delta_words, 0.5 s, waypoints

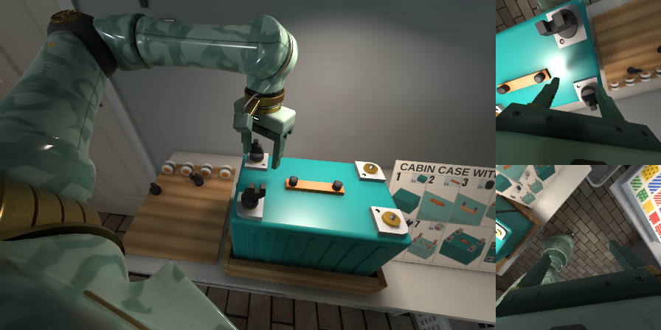R 515 124 -56, 0 100 0, 79 0 -61, 110. L 30 302 333, 1 100 -1, -78 1 63, 69. Base. Head 38 45. Camera 624, 0 71 71, 100 0 0

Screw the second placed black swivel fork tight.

R right 0 tipaway 0 L right 21 away 46 ccw 7 open 1 B500500500
